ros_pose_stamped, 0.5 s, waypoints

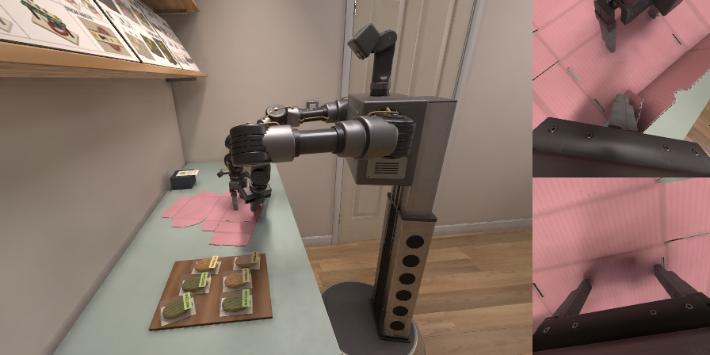R 612 -36 15, 1 0 -100, 5 -100 0, 110. L 513 78 48, 27 -32 -91, -77 -63 -1, 0. Base. Camera 278 968 552, 18 -91 -37, -98 -17 -5
right_pose: {position: {x: 0.6122, y: -0.0362, z: 0.0148}, orientation: {x: -1.000, y: -0.023, z: -0.003, w: 0.000}}
right_gripper: {position: 0.1099}
left_pose: {position: {x: 0.5132, y: 0.0779, z: 0.0475}, orientation: {x: 0.883, y: -0.419, z: 0.194, w: 0.089}}
left_gripper: {position: 0.0000}
base: {forward: 0.0000, left: 0.0000, turn_left: 0.000}

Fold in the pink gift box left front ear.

right_pose: {position: {x: 0.6107, y: -0.0360, z: 0.0039}, orientation: {x: -1.000, y: -0.027, z: 0.001, w: 0.001}}
right_gripper: {position: 0.1100}
left_pose: {position: {x: 0.5044, y: 0.0707, z: 0.0424}, orientation: {x: 0.883, y: -0.423, z: 0.180, w: 0.098}}
base: {forward: -0.0001, left: 0.0000, turn_left: 0.000}
